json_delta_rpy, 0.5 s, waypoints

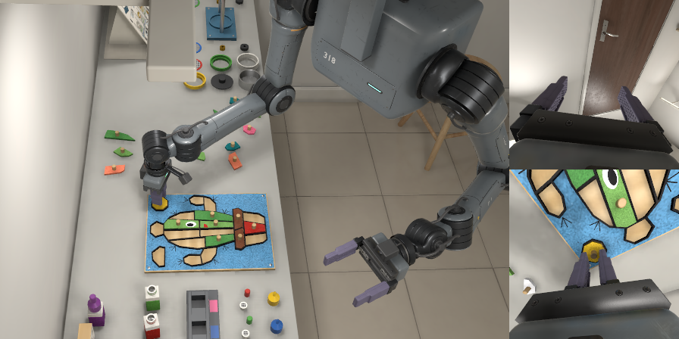R 408 -326 44, 0 0 -100, 86 51 0, 21. L 428 296 399, 97 -26 -3, 26 97 0, 94. Base. Camera 1075 578 1470, -50 -42 -75, -71 70 8

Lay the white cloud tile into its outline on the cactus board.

{"right": {"position": {"x": -38.1, "y": -49.1, "z": 24.2}, "rotation": {"roll": -0.1, "pitch": -0.2, "yaw": 17.1}}, "left": {"position": {"x": 0.0, "y": -0.4, "z": -0.4}}, "base": {"forward": 0.1, "left": -0.1, "turn_left": 0.0}}
